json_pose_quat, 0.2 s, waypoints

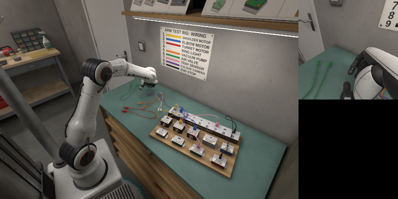R 627 449 74, -25 46 -85, 88 48 1, 12, tips 24 43 155, 24 91 157, 9 62 105, -14 57 94, -30 56 84. Base. Camera 159 -498 731, 38 70 -60, 85 -52 -7
{"arm": {"position": [0.627, 0.449, 0.074], "rotation": [0.234, -0.490, -0.828, -0.142], "gripper": 0.012, "thumb": [0.024, 0.043, 0.155], "index": [0.024, 0.091, 0.157], "middle": [0.009, 0.062, 0.105], "ring": [-0.014, 0.057, 0.094], "little": [-0.030, 0.056, 0.084]}, "base": [0.000, 0.000, 0.000]}

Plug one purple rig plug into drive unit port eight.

{"arm": {"position": [0.636, 0.441, 0.068], "rotation": [0.240, -0.449, -0.850, -0.135], "gripper": 0.013, "thumb": [0.024, 0.042, 0.155], "ring": [-0.014, 0.058, 0.093]}}
